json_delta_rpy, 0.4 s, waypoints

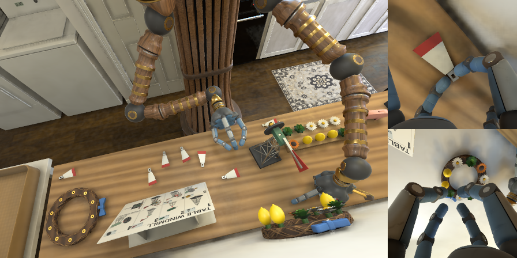R 618 -51 1039, 100 6 -1, -5 97 26, 32, tips 0 -26 178, 27 0 179, 0 26 179, -27 0 179. L 883 318 807, 21 0 -98, 98 1 21, 18, tips 0 18 163, 146 0 157, 0 -19 163, -143 0 160. Base. Camera 881 -220 1754, -47 2 -88, 21 97 -9

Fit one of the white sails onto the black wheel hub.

{"right": {"position": {"x": 0.5, "y": 0.4, "z": 0.0}, "rotation": {"roll": 0.0, "pitch": -0.2, "yaw": -0.2}, "grip": 0.16, "thumb": {"thumb_x": 0.0, "thumb_y": -0.7, "thumb_z": 0.6}, "index": {"index_x": -0.3, "index_y": -0.2, "index_z": 0.8}, "middle": {"middle_x": -0.1, "middle_y": -0.1, "middle_z": 0.0}, "ring": {"ring_x": 0.1, "ring_y": -0.1, "ring_z": 0.0}}, "left": {"position": {"x": 0.1, "y": -0.1, "z": 0.4}, "grip": 0.00, "thumb": {"thumb_x": 0.0, "thumb_y": -8.0, "thumb_z": 0.0}, "index": {"index_x": 0.1, "index_y": 0.0, "index_z": -0.1}, "middle": {"middle_x": 0.0, "middle_y": 7.6, "middle_z": 0.1}, "ring": {"ring_x": -2.8, "ring_y": 0.0, "ring_z": -2.7}}, "base": {"forward": 0.2, "left": -0.1, "turn_left": 0.0}}
